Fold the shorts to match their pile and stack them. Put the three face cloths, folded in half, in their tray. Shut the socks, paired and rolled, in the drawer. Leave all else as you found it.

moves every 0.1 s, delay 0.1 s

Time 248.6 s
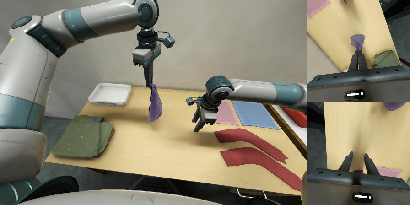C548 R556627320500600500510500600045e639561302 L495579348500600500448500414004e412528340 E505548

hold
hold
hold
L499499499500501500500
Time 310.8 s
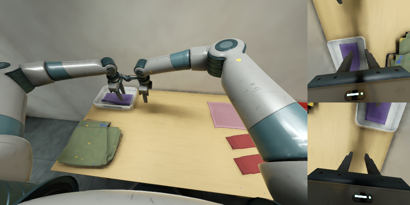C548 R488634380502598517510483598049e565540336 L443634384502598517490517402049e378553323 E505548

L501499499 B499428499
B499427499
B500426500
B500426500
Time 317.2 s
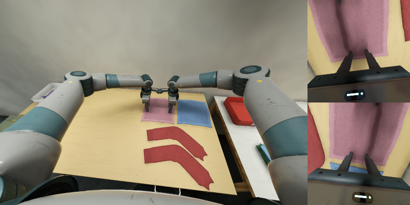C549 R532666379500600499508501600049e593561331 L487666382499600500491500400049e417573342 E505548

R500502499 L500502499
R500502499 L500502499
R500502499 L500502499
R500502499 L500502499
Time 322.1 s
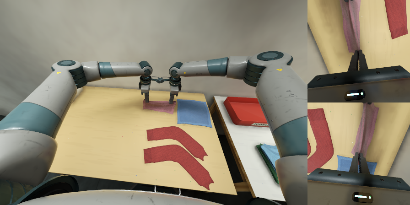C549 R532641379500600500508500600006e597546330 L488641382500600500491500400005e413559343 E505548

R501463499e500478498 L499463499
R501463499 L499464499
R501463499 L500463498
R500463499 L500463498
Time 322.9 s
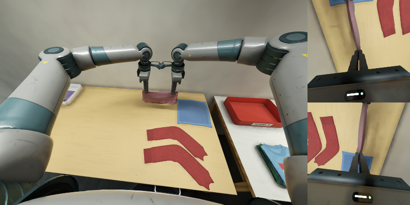C548 R532620379500600500509500600006e598533328 L488620382500600500491500400005e412548343 E505548

R500498499
hold
hold
hold
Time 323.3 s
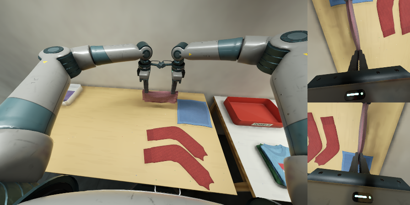C549 R532620379500600500509500600006e598533328 L488620382500600500491500400005e412548343 E505548

hold
hold
hold
hold
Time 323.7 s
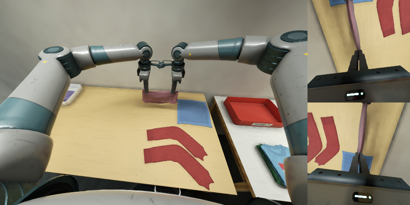C549 R532620379500600500509500600006e598533328 L488620382500600500491500400005e412548343 E505548

hold
hold
hold
hold
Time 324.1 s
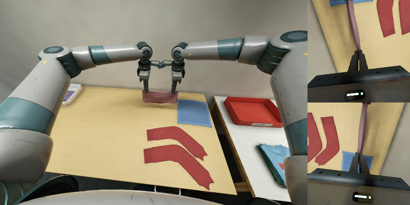C549 R532620379500600500509500600006e598533328 L488620382500600500491500400005e412548343 E505548

hold
B500501500
B500506500
B500513500
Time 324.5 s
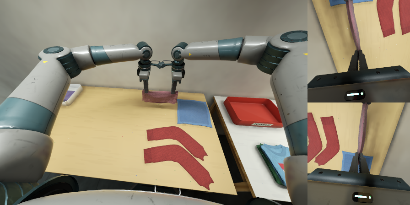C549 R532620379500600500509500600006e597533328 L487620382499600500491500400005e411548343 E505548

B500520500
L496499499 B500526500
B501532500
B501538500
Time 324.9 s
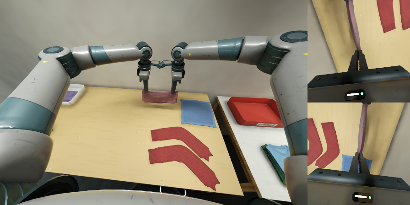C548 R532620379500600500509500600006e598533328 L487620382500600500491500400005e412548343 E505548

B501543500
B500548501
B500552501
B500557500
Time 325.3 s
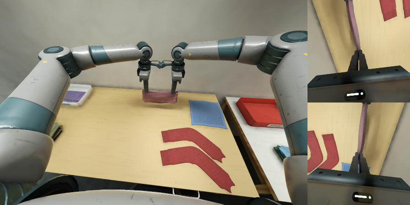C549 R532620379500600500509500600006e598533328 L487620382499600500491500400005e412548343 E505548

B501561500
B501564501
B501567501
B501569500
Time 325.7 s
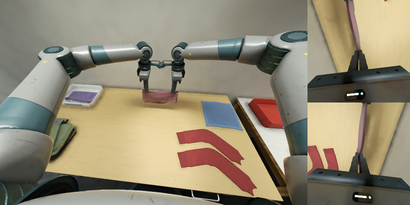C549 R532620379500600500509500600006e598533328 L487620382500600500491500400005e412548343 E505548

B501571500
B501573501
B501574501
B501574500
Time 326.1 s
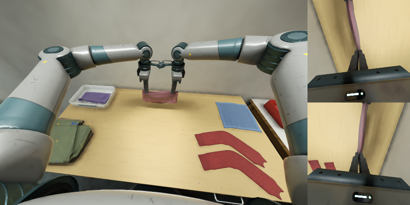C548 R532620379500600500509500600006e598533328 L488620382500600500491500400005e412548343 E505548

B501574500
B501573500
B501571500
B501569501
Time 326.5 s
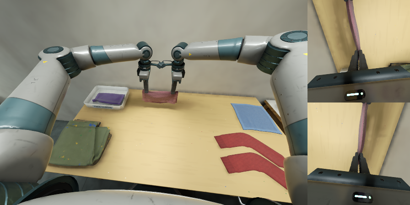C549 R532620379500600500509500600006e598533328 L488620382500600500491500400005e412548343 E505548

B500567501
B500565500
B501562500
B501557501
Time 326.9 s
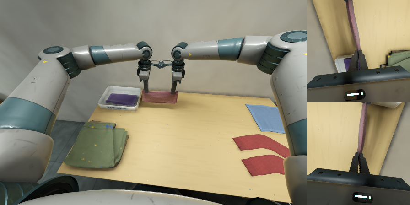C548 R532620379500600500509500600006e599533328 L488620382500600500491500400005e413548343 E505548

B501552501
B501548500
B500544500
B500538500
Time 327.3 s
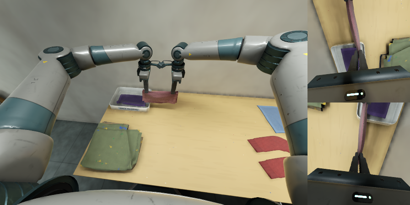C549 R533620379500600500509500600006e599533327 L488620382500600500491500400005e413548343 E505548

B500532500
B501526500
B500520500
B500514500
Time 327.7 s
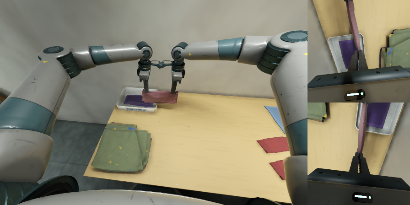C549 R533620379500600500509500600006e599533328 L488620382500600500491500400005e413548343 E505548

B500508500
hold
hold
hold
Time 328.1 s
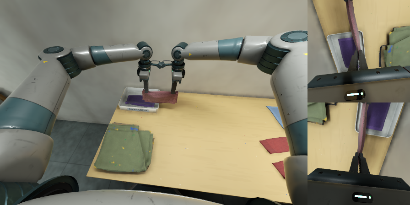C549 R533620379500600500509500600006e598533328 L488620382500600500491500400005e412548343 E505548

hold
hold
hold
hold
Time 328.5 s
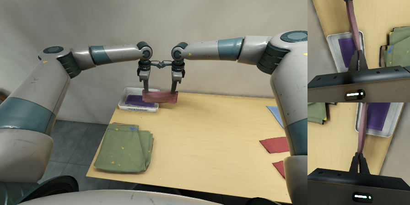C549 R532620379500600500509500600006e598533328 L488620382500600500491500400005e412548343 E505548

hold
R488499509503500500500 L489499510503500500500
R476499520507500499500 L476499521507500499500
R465499528509500499500 L466499530509500499500
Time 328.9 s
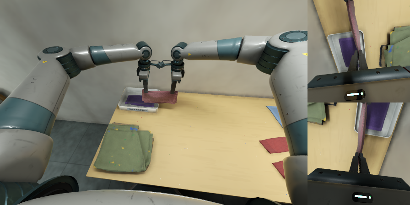C548 R529620382500600502509498600006e594533329 L484620385500600502491502400005e409548342 E505548

R462498532511500499500 L461499533510500499500
R461498532511501499500 L462498533510501499500
R463498532511500499500 L463498533511501499500
R464498532511500499500 L464497533511501499500e476500490
